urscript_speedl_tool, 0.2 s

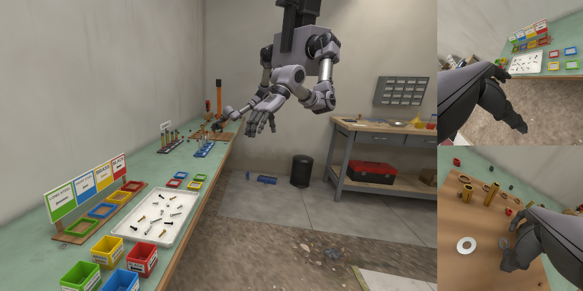R -2 444 1735, 0 100 0, -75 0 66, 24, tips 16 19 108, 23 74 110, 5 44 74, -11 40 66, -27 37 60. L 161 181 739, 0 100 0, 88 0 47, 96, tips 15 12 123, 26 -105 124, 5 -106 125, -16 -106 122, -40 -102 103. Base. Camera 464, 1 31 95, 100 -2 0

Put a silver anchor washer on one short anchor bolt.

speedl(in_tool([0.000, 0.000, 0.015, 0.01, -0.02, 0.02]), a=5) # right
rq_move(190) # right
set_thumb([0.000, 0.000, 0.000]) # right
set_index([0.000, 0.000, 0.000]) # right
set_middle([0.000, 0.000, 0.000]) # right
set_ring([0.000, 0.000, 0.000]) # right
set_little([0.000, 0.000, 0.000]) # right
speedl(in_tool([0.000, 0.000, 0.000, 0.00, 0.00, 0.00]), a=5) # left
rq_move(0) # left
set_thumb([0.000, 0.000, 0.000]) # left
set_index([0.000, 0.000, 0.000]) # left
set_middle([0.000, 0.000, 0.000]) # left
set_ring([0.000, 0.000, 0.000]) # left
set_little([0.000, 0.000, 0.000]) # left
set_base([0.000, 0.000, 0.00])
